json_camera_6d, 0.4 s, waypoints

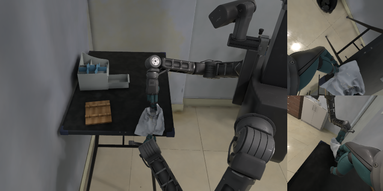R 61 44 1419, 4 87 49, -12 49 -86, 39, tips 15 30 123, 23 93 125, 6 74 125, -10 40 66. L 26 205 1281, 10 -53 84, 3 -85 -53, 0, tips 16 -43 125, 22 -54 127, 4 -44 123, -12 -47 122. Base. Camera 1737, 2 -79 -61
{"right": {"position": [0.061, 0.044, 1.419], "rotation": [0.992, 0.023, -0.122, -0.118, 0.492, -0.862], "gripper": 0.039, "thumb": [0.015, 0.030, 0.123], "index": [0.023, 0.093, 0.125], "middle": [0.006, 0.074, 0.125], "ring": [-0.010, 0.040, 0.066]}, "left": {"position": [0.026, 0.205, 1.281], "rotation": [-0.995, -0.076, 0.067, 0.029, -0.846, -0.533], "gripper": 0.000, "thumb": [0.016, -0.043, 0.125], "index": [0.022, -0.054, 0.127], "middle": [0.004, -0.044, 0.123], "ring": [-0.012, -0.047, 0.122]}, "base": [0.000, 0.000, 0.000]}

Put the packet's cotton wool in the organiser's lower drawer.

{"right": {"position": [0.056, 0.039, 1.404], "rotation": [0.989, -0.016, -0.149, -0.140, 0.250, -0.958], "gripper": 0.034, "thumb": [0.015, 0.024, 0.125], "index": [0.024, 0.086, 0.126], "middle": [0.006, 0.070, 0.125], "ring": [-0.010, 0.040, 0.067]}, "left": {"position": [0.025, 0.208, 1.279], "rotation": [-0.995, -0.075, 0.066, 0.029, -0.849, -0.528], "gripper": 0.000, "thumb": [0.022, -0.088, 0.096], "index": [0.018, -0.024, 0.111], "middle": [0.005, -0.035, 0.117], "ring": [-0.012, -0.047, 0.122]}, "base": [0.000, 0.000, 0.000]}
